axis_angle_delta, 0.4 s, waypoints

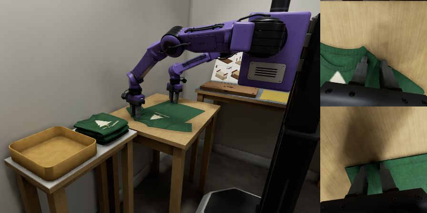R 556 -218 735, 0 0 -100, -98 18 0, 29. L 619 123 734, 0 0 -100, 98 -19 0, 29. Base. Camera 27 920 1149, 46 -82 -34, -87 -50 4

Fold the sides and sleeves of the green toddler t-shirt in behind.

right position: 0.0 0.0 -0.3; rotation: -0.64 0.74 -0.23 0.3; gripper: 2.4
left position: 0.1 0.0 -0.3; rotation: 0.50 0.79 0.34 0.3; gripper: 2.3
base: 0.0 0.0 0.0
